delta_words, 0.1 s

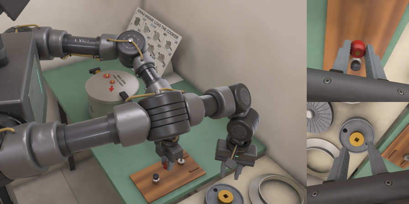R 262 791 649, 0 100 0, -98 0 22, 32. L 82 922 795, 1 100 0, 55 0 -83, 25. Base. Camera 988, 2 62 78, 100 -3 0

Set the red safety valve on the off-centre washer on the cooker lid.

R right 0 L left 10 up 62 away 15 ccw 16 close 6 B500500500
